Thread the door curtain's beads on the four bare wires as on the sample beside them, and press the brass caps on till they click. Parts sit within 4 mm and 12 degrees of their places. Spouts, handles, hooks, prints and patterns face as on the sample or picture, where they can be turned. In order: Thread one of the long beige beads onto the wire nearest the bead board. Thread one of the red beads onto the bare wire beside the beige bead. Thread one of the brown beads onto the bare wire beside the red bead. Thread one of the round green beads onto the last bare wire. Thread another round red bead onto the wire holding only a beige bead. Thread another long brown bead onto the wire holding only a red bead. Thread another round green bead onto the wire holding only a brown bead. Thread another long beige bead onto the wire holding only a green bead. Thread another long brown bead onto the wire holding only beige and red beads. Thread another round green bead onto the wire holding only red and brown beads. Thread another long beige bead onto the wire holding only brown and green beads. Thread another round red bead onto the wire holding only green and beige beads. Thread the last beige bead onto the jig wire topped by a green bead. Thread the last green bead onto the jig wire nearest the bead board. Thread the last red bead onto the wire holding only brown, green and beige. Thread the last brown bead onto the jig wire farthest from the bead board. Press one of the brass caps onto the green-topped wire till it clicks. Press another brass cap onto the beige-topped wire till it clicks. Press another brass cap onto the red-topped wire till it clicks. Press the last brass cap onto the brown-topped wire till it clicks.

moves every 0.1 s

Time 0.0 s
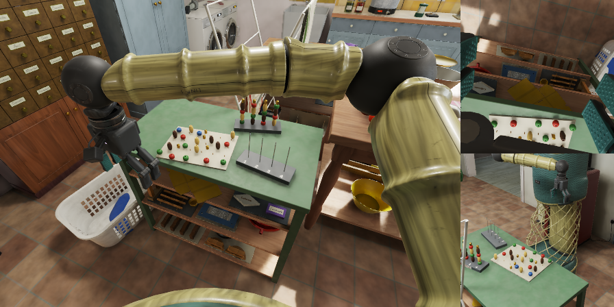C543 R440599342499600500411500545112e560536334 E526543

hold
B503500504
B510500515
B520501530
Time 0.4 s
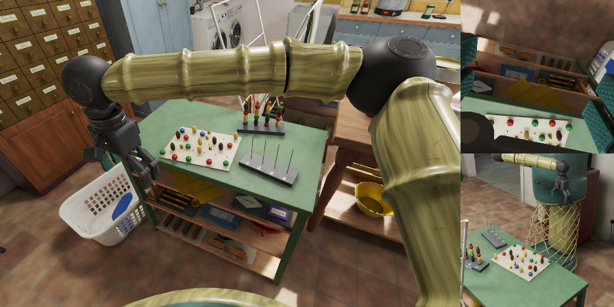C542 R440598343499600500411499545112e561536333 E526543

R499501502 B530501544
B538502554
B544502563
B548503569
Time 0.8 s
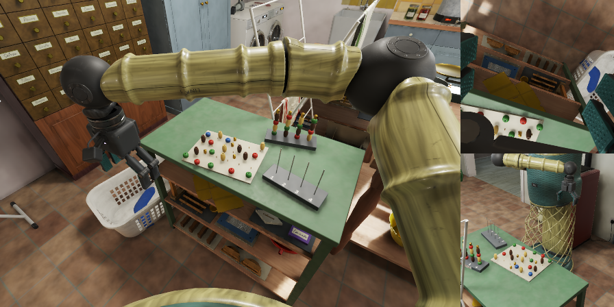C542 R440599342499600500411500545112e561536330 E526543

B549503572
R499501500 B548503570
B545503565
B540502557
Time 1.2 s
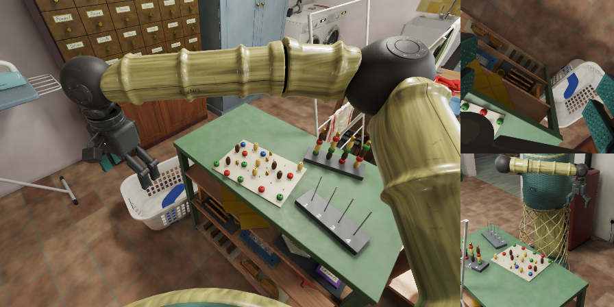C543 R439599342500600500411500545112e561536330 E526543

B532502545
R500499499 B524501534
B514501519
R501499499
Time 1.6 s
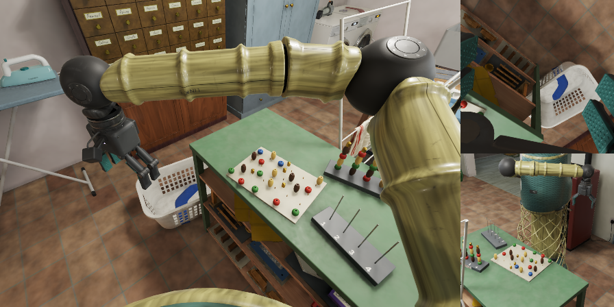C543 R440599342500600500411500545112e559536333 E526543

hold
hold
hold
hold
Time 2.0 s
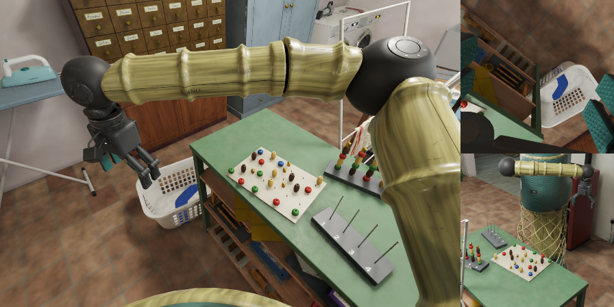C543 R440599342500600500411500545112e560536333 E526543

hold
hold
E493500
E470500
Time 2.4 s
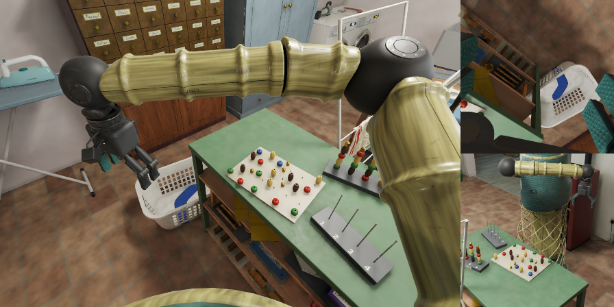C543 R438599341500600500410500543112e558536334 E525543

E440500
E415500
E410500
E427500
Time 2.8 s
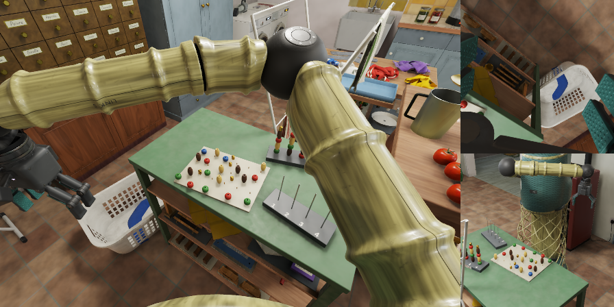C543 R405599315500600500401500511112e520536348 E506543

hold
hold
hold
hold
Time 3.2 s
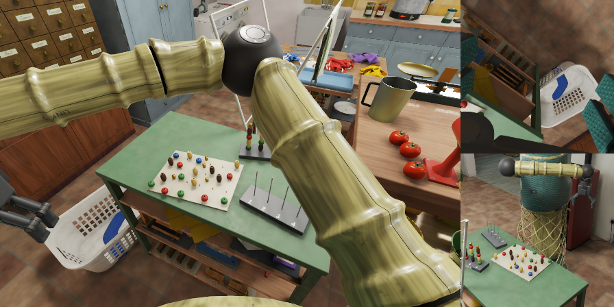C543 R396599305500600500400500501112e508536350 E500543

hold
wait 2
R505501506500501500500
R512501514500502500500
R521502524500505500500
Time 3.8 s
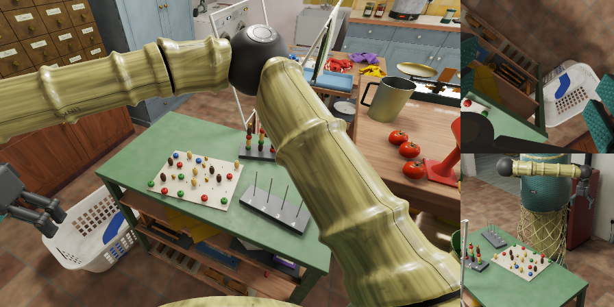C543 R400599309500600500400500503112e511536351 E500543

R527503532500507500500
R530503537500508500500
R531503538500510500500
R531503538500512500500
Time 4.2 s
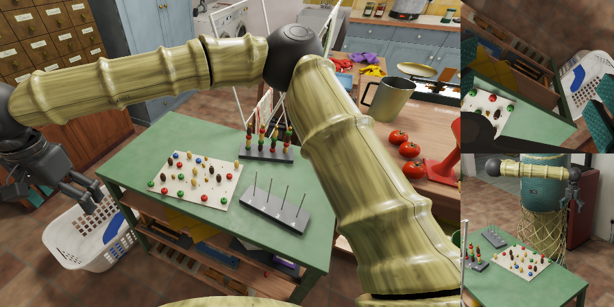C543 R413601325499600500402499517112e527537356 E500543

R532504538500512499500
R532504538500512499500
R532503538500512500500
R532503538500513500500
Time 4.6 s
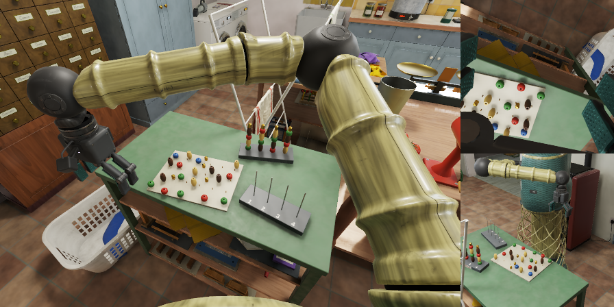C543 R427603342499600499406499535112e544538359 E500543

R532504538501512499500
R531503538501511499500
R531503538500511500500e533505501
R530503537500510500500e531508501
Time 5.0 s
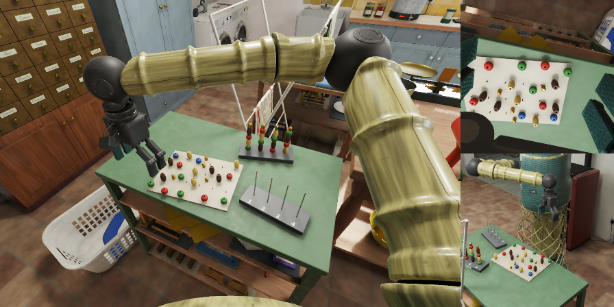C543 R441604359499600500414500551112e560539360 E500543

R528503534500508500500
R522503525500505499500
R514502517501503499500
R507501509
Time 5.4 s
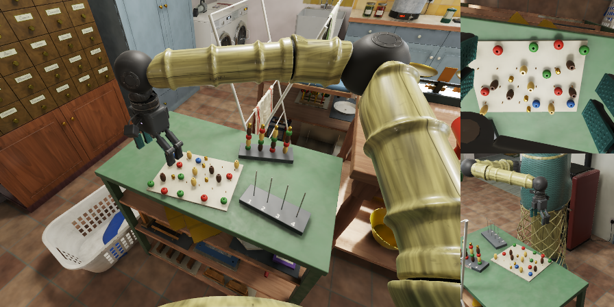C543 R450605369500600500418500557112e569541359 E500543

hold
hold
hold
R502506505500500500460
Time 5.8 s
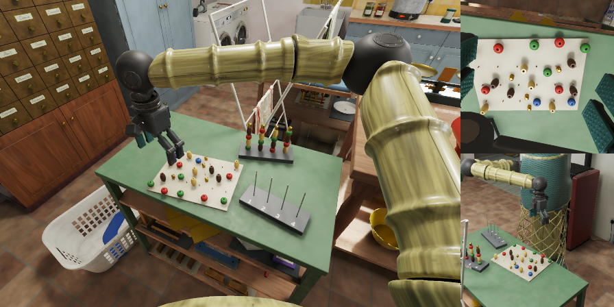C543 R450605369500600500418500557112e570541359 E500543

R505515512500500500460
R509526520500500500460
R511533526500500500460
R513538530500500500460
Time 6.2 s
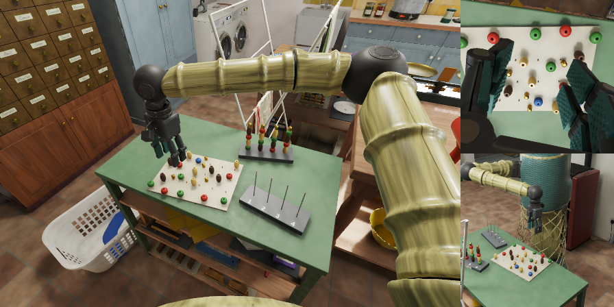C543 R454618379500600500418500557055e572547361 E500543

R514539531500501500472
R515540531
R514539531e508526503
R513539530
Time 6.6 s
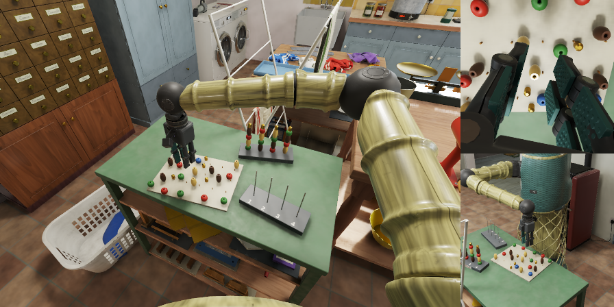C543 R461635392500600499418501558030e575558362 E500543

R512536528
R510528522
R506519514
R503509507
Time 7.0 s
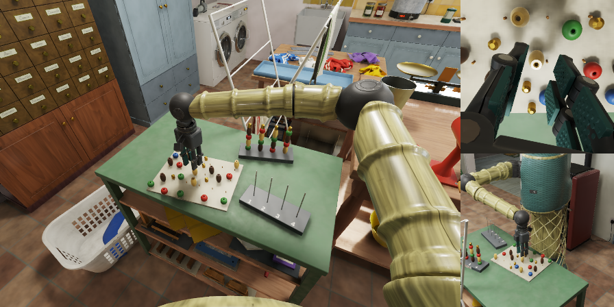C543 R464646401500600500418500558030e576565363 E500543

hold
hold
hold
R500508499
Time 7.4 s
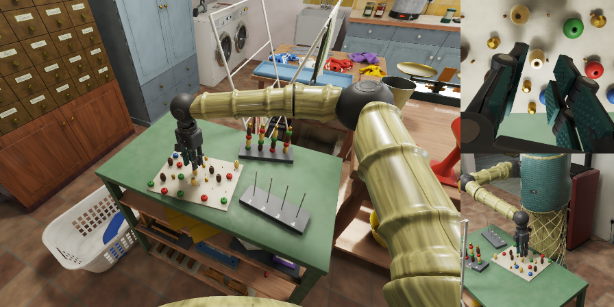C543 R465647401500600500418500558030e576566363 E500543

R500515499
R500517499
R500513500
R500508499
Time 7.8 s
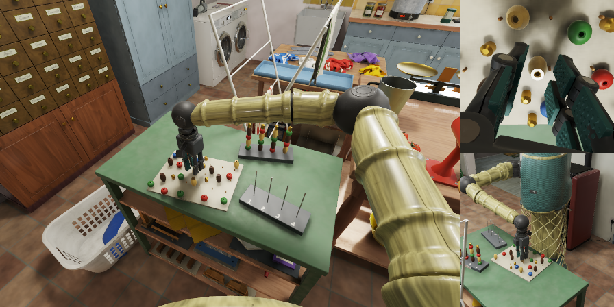C543 R465654401500600500418500558030e575569363 E500543

R500504499
hold
hold
R499500500500500500481
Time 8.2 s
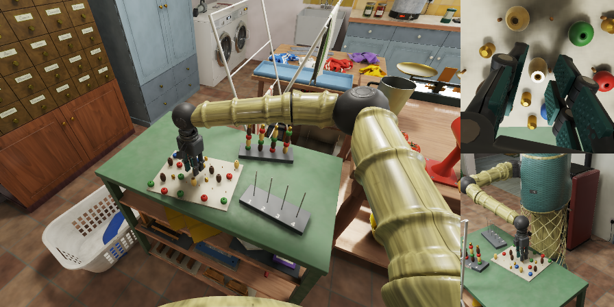C543 R465654401500600500418500558030e575569363 E500543

hold
hold
hold
hold
R500499500
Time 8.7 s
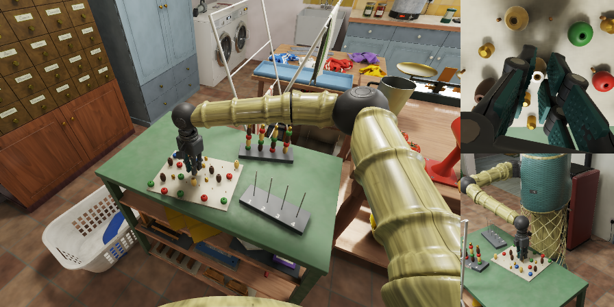C543 R465654401500600500418500558014e575569363 E500543

hold
hold
hold
R501491499
R504480498
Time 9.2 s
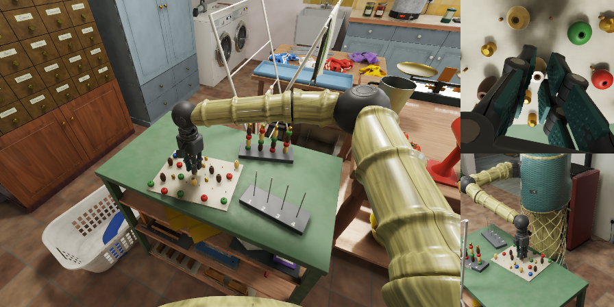C543 R465652400500600500418500558014e576569363 E500543

R514470493
R526466488e532483492
R534466483
R539468481
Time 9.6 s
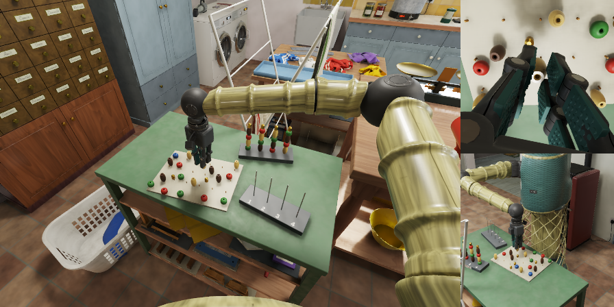C543 R477638395500600501418499558014e587561360 E500543

R541471480499500500500
R542472480
R544474479
R544476479e544490478
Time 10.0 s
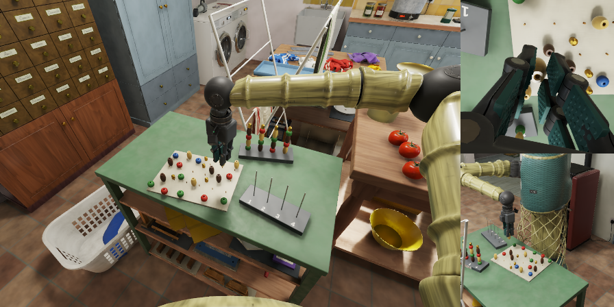C543 R495626386499600501418499558014e607553352 E500543

R544478478e544493476
R545480478e543492474
R545482478e543493472
R543486479e539496472
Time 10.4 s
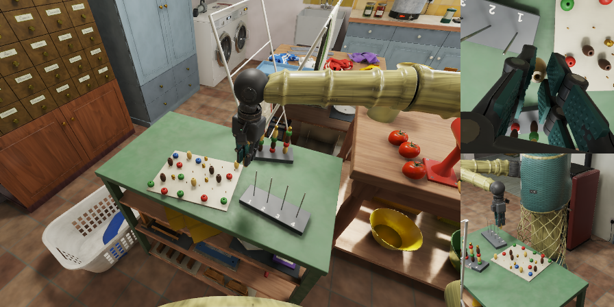C542 R514617376499600501418499558014e626550340 E500543

R534492484
R523497489
R511499495
R503500498
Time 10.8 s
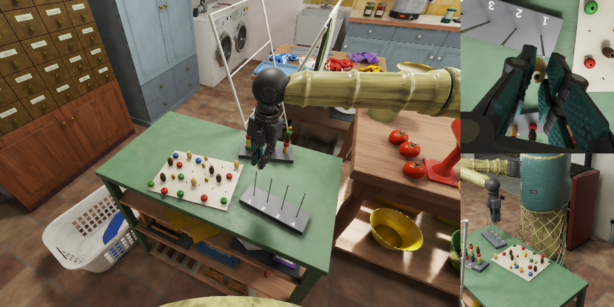C543 R523616372500600500418500558014e636550333 E500543

hold
hold
R496502500500498500500
R492505499500497500500
R493506499500498500500
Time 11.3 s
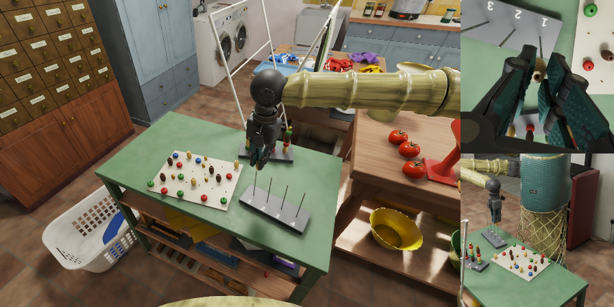C543 R521617372500600500417500556014e635550334 E500543

R497506500
R499507500
R500511500
R499521500
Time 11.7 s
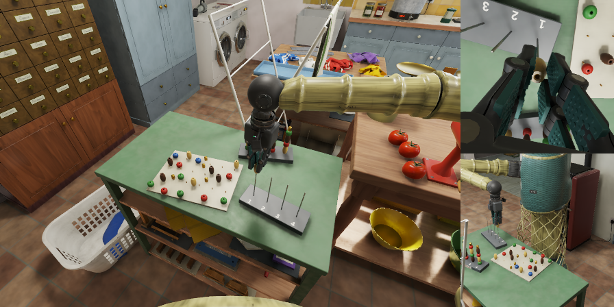C543 R521621372500600500417500555014e634551335 E500543

R500532499e500518504
R500542500
R500547500
R499545500
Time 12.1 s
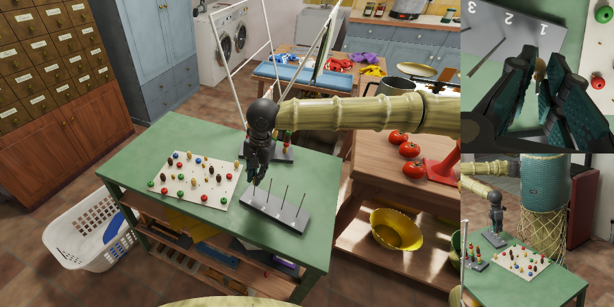C543 R521638372500600500417500555014e634560337 E500543

R499538500e499521504
R500524499
R500511499501500500519
hold
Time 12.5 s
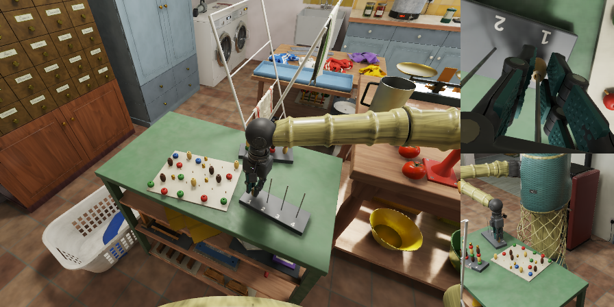C543 R521650372500600500417500555020e633566338 E500543

R499500500500500500500
hold
hold
hold
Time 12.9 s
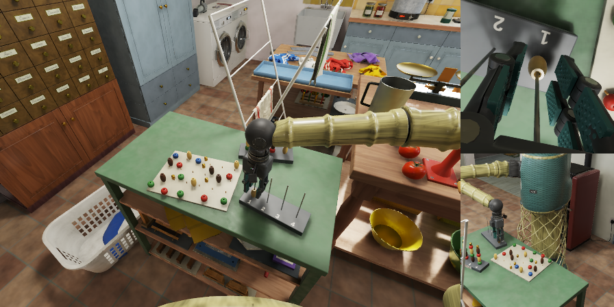C543 R521650372500600500417500555033e633566338 E500543

R500489500
R500478500
R500464500
R500454499e504480494
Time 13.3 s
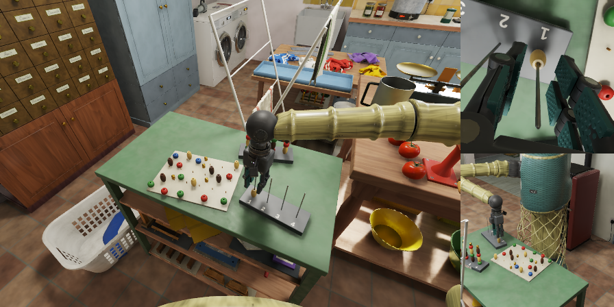C543 R521641372500600500417500555033e634561337 E500543

R499449500
R497453500
R488464499
R477478498
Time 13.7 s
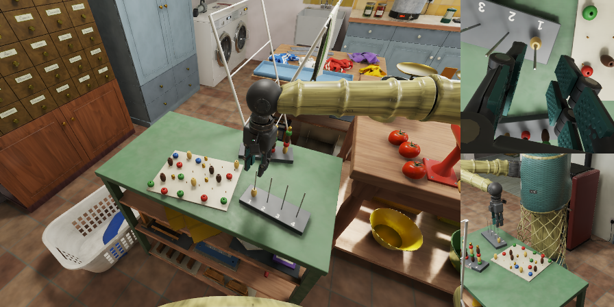C542 R519621372500600500417499555033e633551336 E500543

R463494498
R452507498e460501527
R449518498e456508529
R452526498e458511526
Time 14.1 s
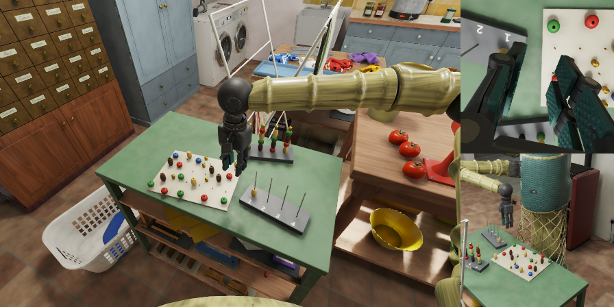C543 R500623371500600500417500555033e617551346 E500543

R456532497e460514523
R459536497e461519521
R465540498
R471541499
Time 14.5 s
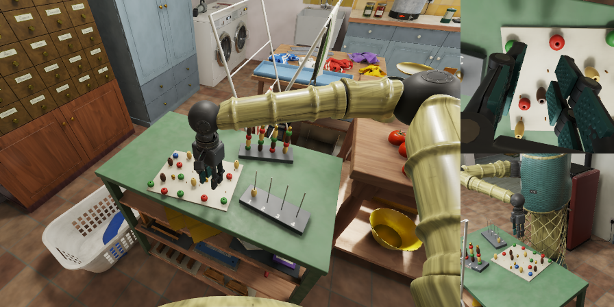C543 R482638370501600500417501555033e599558356 E500543

R480534499
R489525499
R495512499
R499504500
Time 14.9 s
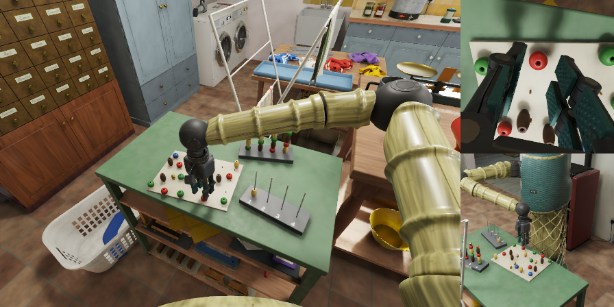C543 R476649370500600500417500555033e592564359 E500543

hold
hold
hold
hold
R500510501
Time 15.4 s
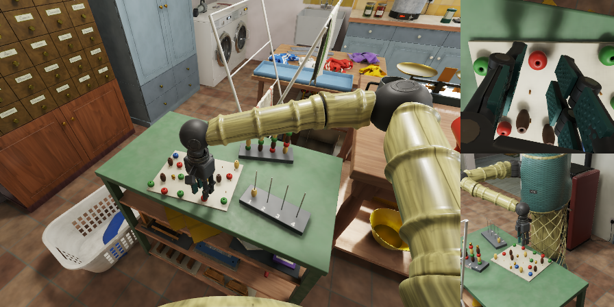C543 R476649370500600500417500555033e593564359 E500543

R500521501
R499524501e497516502
R499519500e500513501
R500511499e500508501
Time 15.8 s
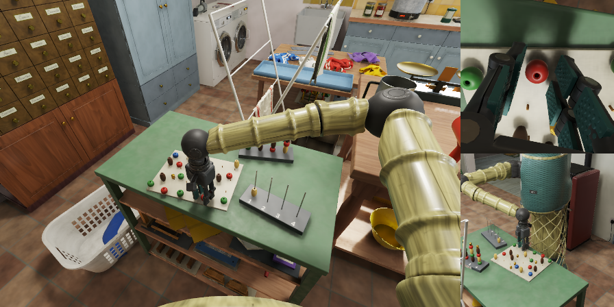C543 R476658370500600500417500555033e592568359 E500543

R500504500
hold
hold
hold
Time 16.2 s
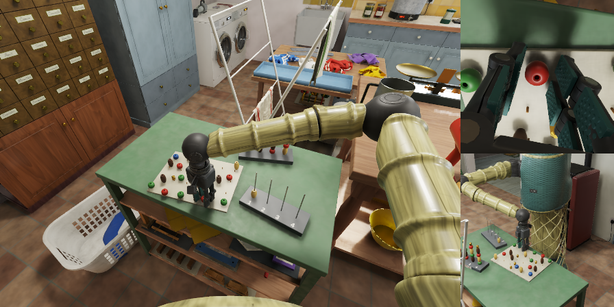C543 R476661370500600500417500555033e591572359 E500543

R500499500500500500483
R500500499
hold
hold
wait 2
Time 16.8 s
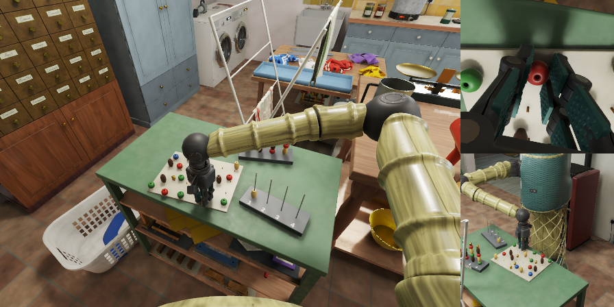C543 R476661370500600500417500555019e592571360 E500543

R500491500
R503481500
R511469499
R520462498
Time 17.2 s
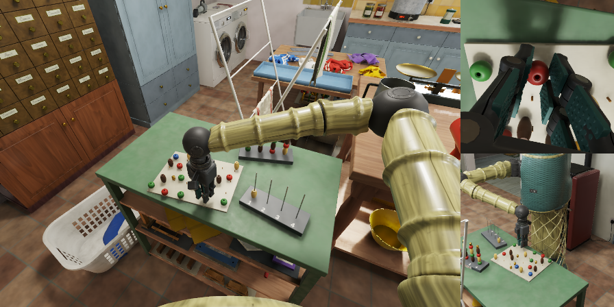C543 R479653370500600500417500555019e595567358 E500543

R528459499e531479487
R534461499
R537464498
R539466498
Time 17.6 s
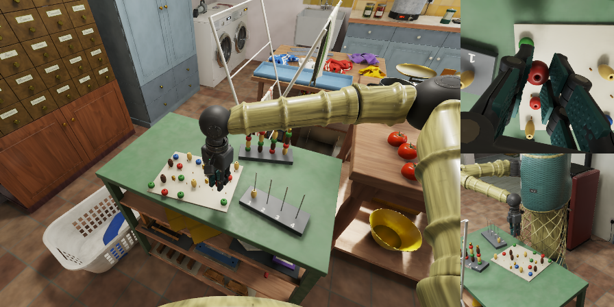C543 R492636369499600500417499555019e609558351 E500543

R542468497
R544471497e541490474
R546475498e542494472
R548481497e541496470
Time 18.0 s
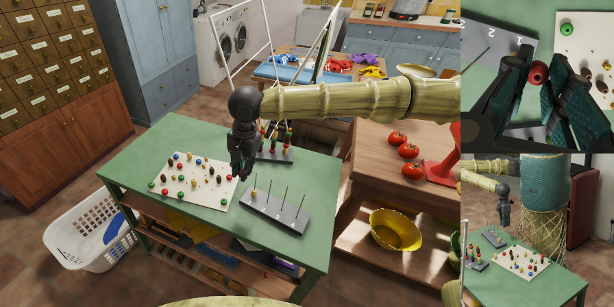C543 R511624368499600500416499555019e628552340 E500543

R548489497e540500469
R546498497
R536504498
R523506499
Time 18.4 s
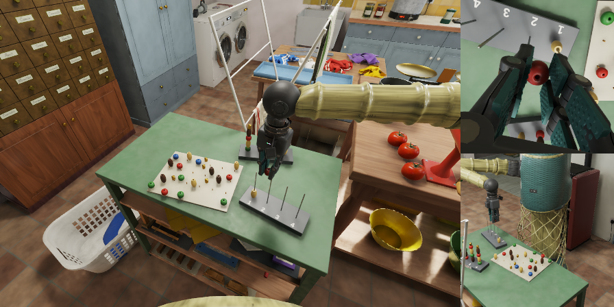C542 R530621367499600500417499555019e643553327 E500543

R511505500
hold
hold
hold
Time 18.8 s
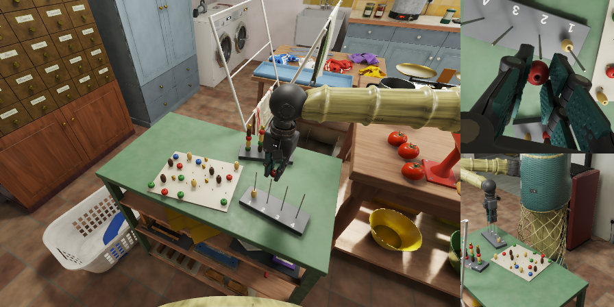C543 R533623367500600500417500555019e646554325 E500543

R497501497
R495502494
R495503494
R497505497
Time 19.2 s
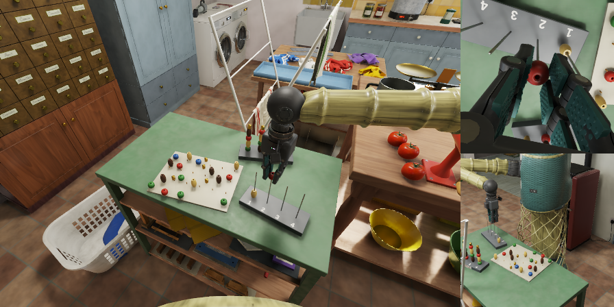C543 R532624365500600500417500555019e645554326 E500543

R499508499
R500511500
R500519500
R500527500e500514503
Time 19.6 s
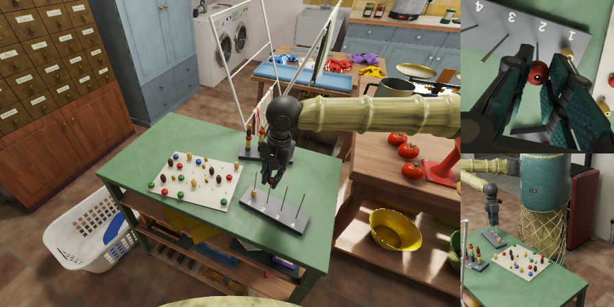C542 R532631365500600500417500555019e645556327 E500543

R500534500e500519504
R499539500e499520505
R499537500e497518505
R499532500e500516503
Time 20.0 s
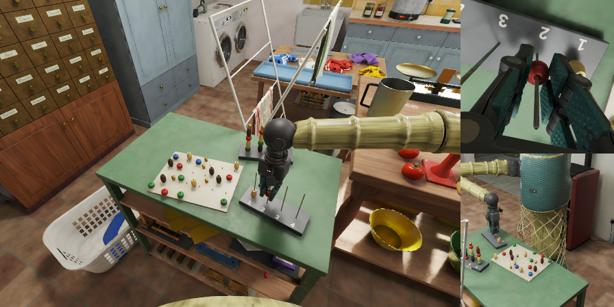C543 R532647365500600500417500555019e644564329 E500543

R500520499
R500509499501500500514
hold
R499500500
